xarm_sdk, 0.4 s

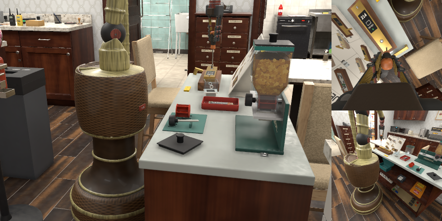R 416 436 1003, 0 1 -100, -96 27 0, 31. Base. Camera 1109 -1416 1241, -45 83 -33, 88 48 0
arm.set_servo_cartesian([415.5, 435.9, 1002.6, -179.9, 0.5, -105.6])
arm.set_gripper_position(198)
base.move(0.0, 0.0, 0.0)

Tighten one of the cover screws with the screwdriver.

arm.set_servo_cartesian([415.0, 436.2, 1007.7, -179.8, -0.1, -82.0])
arm.set_gripper_position(0)
